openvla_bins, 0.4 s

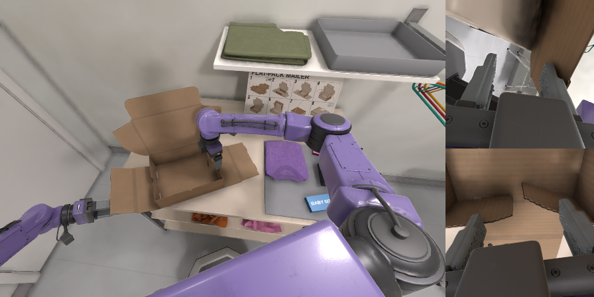R -45 36 721, -1 58 81, -49 -71 50, 92. L -398 222 657, 86 0 51, 39 -65 -66, 55. Base. Head -20 54. Camera 1471, 0 -59 -81

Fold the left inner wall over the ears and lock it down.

128 128 128 128 128 128 255 170 96 111 132 138 120 150 128 128 128 128 128
